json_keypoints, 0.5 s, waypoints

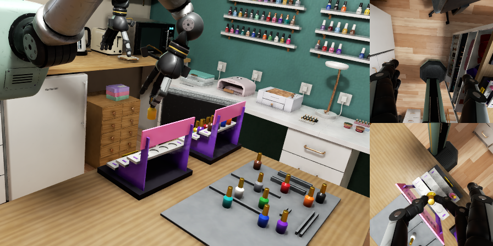R 281 -431 1117, -28 19 -94, 60 80 -2, 9, tips 0 -14 144, 23 80 145, 0 12 146, -23 81 144. L 585 79 1158, 0 0 -100, 0 -100 0, 126, tips 0 76 145, 23 -74 147, 0 -74 147, -23 -74 147. Base. Camera -410 -1034 1397, 77 54 -34, 61 -78 14
{"right": {"points": [314.4, -454.2, 1229.8, 272.2, -442.7, 1117.1, 289.6, -419.8, 1116.6], "thumb": [0.0, -14.2, 144.5], "index": [23.0, 79.7, 144.9], "middle": [0.0, 12.2, 146.2], "ring": [-23.0, 81.4, 144.1]}, "left": {"points": [584.8, 78.9, 1277.9, 584.5, 6.1, 1157.8, 584.5, 152.2, 1158.0], "thumb": [0.0, 75.7, 144.9], "index": [23.0, -74.0, 146.6], "middle": [0.0, -74.0, 146.6], "ring": [-23.0, -74.0, 146.6]}, "base": [0.0, 0.0, 0.000]}

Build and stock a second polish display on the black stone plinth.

{"right": {"points": [309.0, -403.8, 1116.4, 273.9, -378.9, 1003.9, 289.2, -366.0, 1003.8], "thumb": [0.0, -2.3, 139.5], "index": [23.0, 79.4, 145.0], "middle": [0.0, -6.6, 137.4], "ring": [-23.0, 81.3, 144.2]}, "left": {"points": [585.3, 78.6, 1277.8, 585.1, 5.8, 1157.7, 585.1, 151.9, 1158.0]}, "base": [0.1, 0.0, 0.000]}
